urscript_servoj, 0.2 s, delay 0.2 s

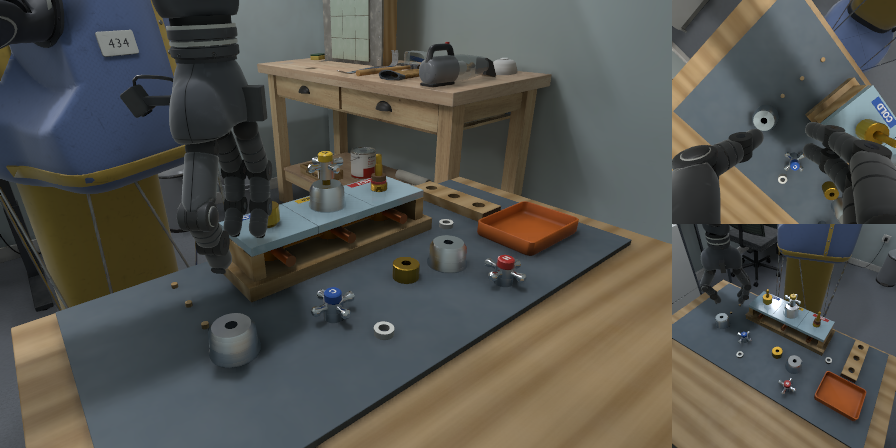R joints 127 49 -123 126 -73 16 50, 615 -284 951, 0 0 -100, -38 92 0, 53, tips 0 -39 177, 15 37 178, -15 37 178. Torso joints 596. Camera 941 -592 1165, -48 76 -43, 85 52 -3
servoj([2.2098, 0.8558, -2.1515, 2.2033, -1.2755, 0.2742, 0.8770])
rq_move(166)
set_thumb([0.000, -0.039, 0.177])
set_index([0.015, 0.037, 0.178])
set_middle([-0.015, 0.037, 0.178])
set_torso([0.596])

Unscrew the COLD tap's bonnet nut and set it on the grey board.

servoj([2.2339, 0.7417, -2.0566, 2.2858, -1.2532, 0.3500, 1.0893])
rq_move(177)
set_thumb([0.000, -0.034, 0.176])
set_index([0.015, 0.034, 0.178])
set_middle([-0.015, 0.034, 0.178])
